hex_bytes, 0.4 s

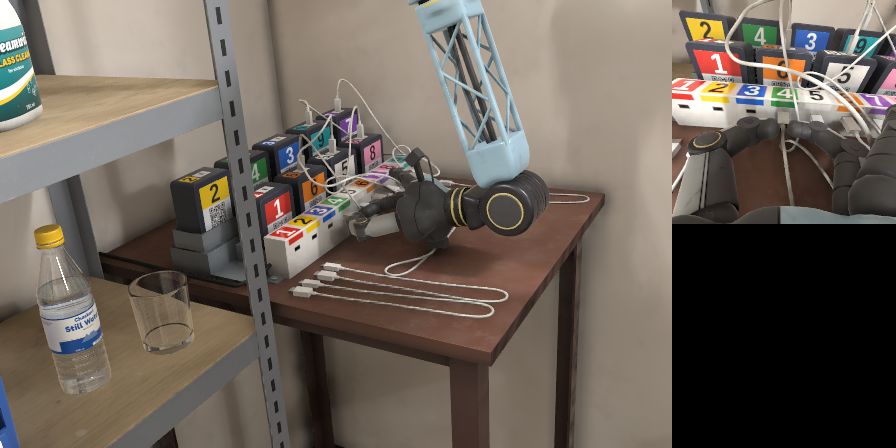R -1 440 1118, -83 21 52, 53 -3 85, 8, tips 0 -18 158, 30 126 155, 0 14 160, -30 125 156. Base. Camera 484, -3 37 93, 100 9 0

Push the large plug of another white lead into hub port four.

7D57F77B9800800800FFF800800800800800800800800800800800800800800800
